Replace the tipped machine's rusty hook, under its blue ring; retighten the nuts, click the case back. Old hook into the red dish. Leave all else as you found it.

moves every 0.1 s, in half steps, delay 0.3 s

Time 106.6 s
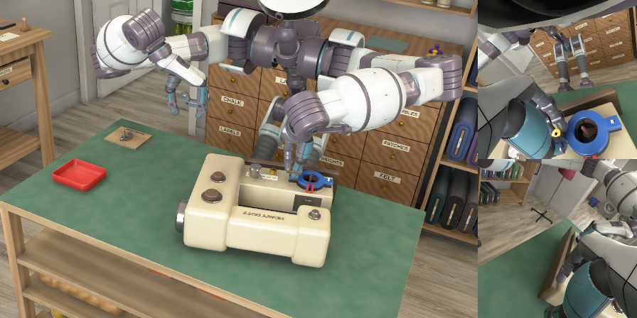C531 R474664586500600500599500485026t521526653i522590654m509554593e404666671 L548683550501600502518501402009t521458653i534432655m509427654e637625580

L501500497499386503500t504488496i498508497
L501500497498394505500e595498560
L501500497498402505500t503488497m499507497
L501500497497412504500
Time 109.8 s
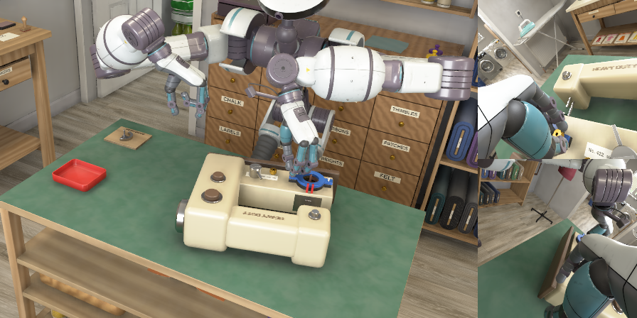C531 R474664586500600500599500485026t521526653i522590654m509554593e404665671 L547681550501600498442502581007t523459653i534432654m509430654e645625583

L496470497500518500500
L485468492500538500500t501493498i499503499m500503499e520490512
L473480487500554500500e527496513
L464498482501564502500t502492498e530512510
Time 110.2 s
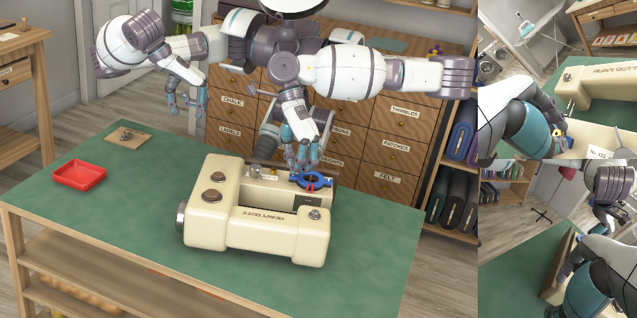C531 R474664586500600500599500485026t521526653i522590654m509554593e404666671 L548679550501600498443502582007t522458653i534432654m509429654e645624583

L467520483501568502500t502491498m500504498e542530508
L476540488501572502500t502490497i498505499e552544510
L487548493499562503500m500505498e556546512
L496546497499542503500i498506498e538536510
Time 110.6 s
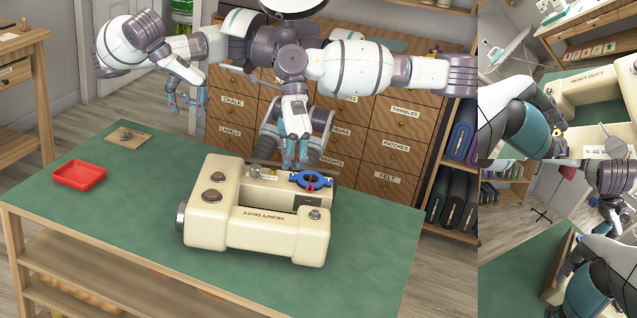C531 R474664586500600500599500485026t521526653i522590654m509554593e404666671 L542676547501600498477502597007t522458653i534432655m509429654e650624585

L498536501499522503500e528526506
L499526503e515514504
L498514501t501492498i499505498m500504498
L500506500501500502500t501494499i499504499
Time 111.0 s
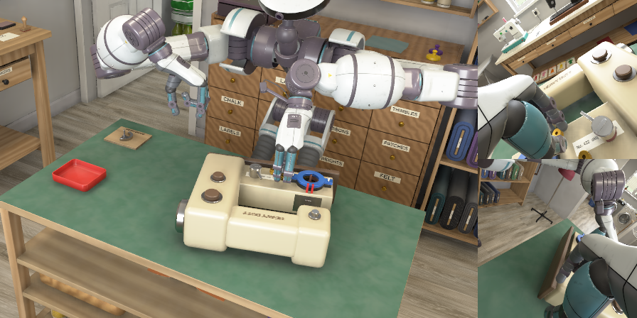C531 R474664586500600500599500485026t521526653i522590654m509554593e404666671 L540684546501600498513502599007t522458653i534431655m509429654e658631587

hold
hold
Lt501497499i499502499m500502499
Lt500500499i500500499m500500501
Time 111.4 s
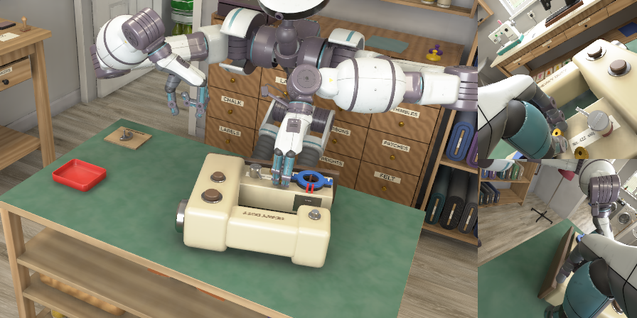C531 R474664586500600500599500485026t521526653i522590654m509554593e404666671 L539687546500600498515502599008t522458653i534431655m509429654e659633587

Lt500501500m500499500
Lt500501500i500499500
Lt500501500m500499499
Lt500502500i500499500m500499500
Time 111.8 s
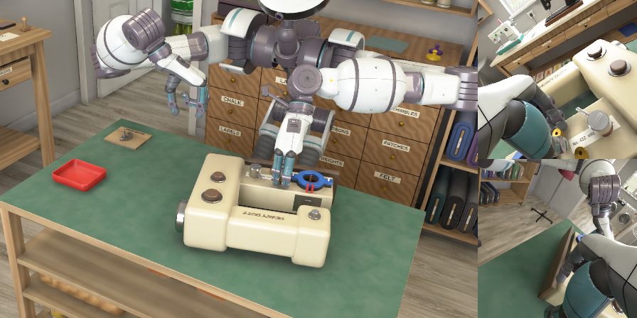C531 R474664586500600500599500485026t521526653i522590654m509554593e404666671 L539687546500600498515502599009t522459653i534430655m509428655e659633587

Lt500506500i500495500m500495500
Lt500508500i500490499m500493500
Lt499508500i499490499
Lt499507501i499495500m500498501
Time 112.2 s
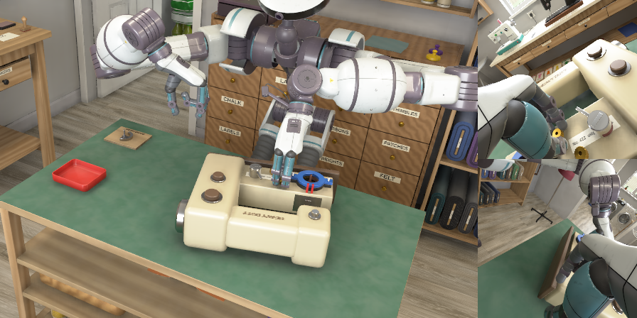C531 R474664586500600500599500485026t521526653i522590654m509554593e404666671 L539687546500600498515502599012t522460653i535429655m509426654e659633587

Li499500501
Lm500501500
Lt500502501i500501500
Lt500501501
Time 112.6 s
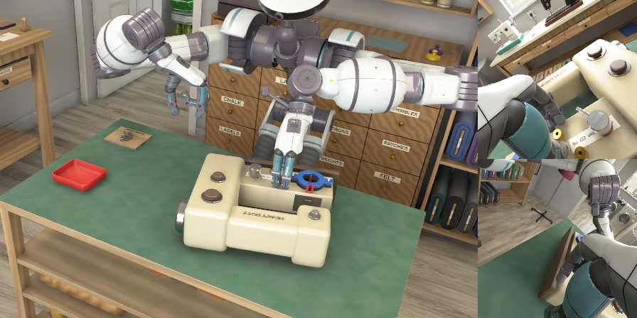C531 R474664586500600500599500485026t521526653i522590654m509554593e404666671 L539687546500600498515502599027t521467653i534419654m509420655e659633587

hold
L500500500t500503500i500497500m500497500
L500490500t500508500i500494500m500493500
L500476500500502500500t500512499i500491500m500490500
L503464501500510500500t500511499i500489500m500489500
L509462500500520500500t500509500i500489500m500489501
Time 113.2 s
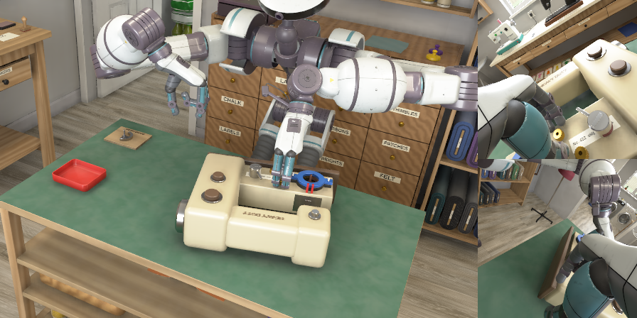C531 R474664586500600500599500485026t521526653i522590654m509554593e404666671 L539687546500600498515502599029t521469654i533419655m509420654e659633587

L526462503500538500500t500508500i500489500m500489500
L542468503500550500500t500509500i500489500m500489500e573516542
L546480506501550502500t500510500i500489500m500489500
L541490506501540502500t500511500i500489500m500489500
